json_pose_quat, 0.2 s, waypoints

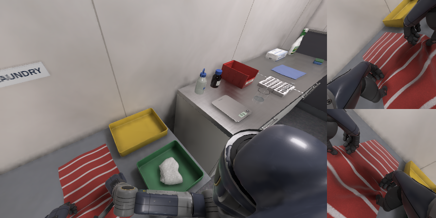R 355 47 14, 3 1 -100, 97 23 3, 25, tips 16 32 122, 21 71 125, 4 74 125, -12 74 122, -28 76 109. L 353 230 13, 3 -1 -100, -98 20 -4, 25, tips 16 -32 122, 21 -71 125, 4 -74 124, -13 -74 122, -28 -78 110. Base. Head -32 44. Camera 100 -44 706, 60 -38 -70, -53 -85 0
{"right": {"position": [0.355, 0.047, 0.014], "rotation": [0.009, 0.622, 0.783, 0.015], "gripper": 0.025, "thumb": [0.016, 0.032, 0.122], "index": [0.021, 0.071, 0.125], "middle": [0.004, 0.074, 0.125], "ring": [-0.012, 0.074, 0.122], "little": [-0.028, 0.076, 0.109]}, "left": {"position": [0.353, 0.230, 0.013], "rotation": [0.010, -0.633, 0.774, -0.015], "gripper": 0.025, "thumb": [0.016, -0.032, 0.122], "index": [0.021, -0.071, 0.125], "middle": [0.004, -0.074, 0.124], "ring": [-0.013, -0.074, 0.122], "little": [-0.028, -0.078, 0.110]}, "base": [0.000, 0.000, 0.000], "head": [-0.563, 0.774]}

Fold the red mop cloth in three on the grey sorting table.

{"right": {"position": [0.356, 0.046, 0.010], "rotation": [0.008, 0.623, 0.782, 0.010], "gripper": 0.046, "thumb": [0.015, 0.015, 0.125], "index": [0.021, 0.078, 0.126], "middle": [0.004, 0.078, 0.126], "ring": [-0.012, 0.078, 0.122], "little": [-0.028, 0.079, 0.110]}, "left": {"position": [0.353, 0.230, 0.011], "rotation": [0.007, -0.634, 0.773, -0.012], "gripper": 0.047, "thumb": [0.015, -0.015, 0.125], "index": [0.021, -0.078, 0.126], "middle": [0.004, -0.078, 0.125], "ring": [-0.013, -0.078, 0.122], "little": [-0.027, -0.080, 0.110]}}
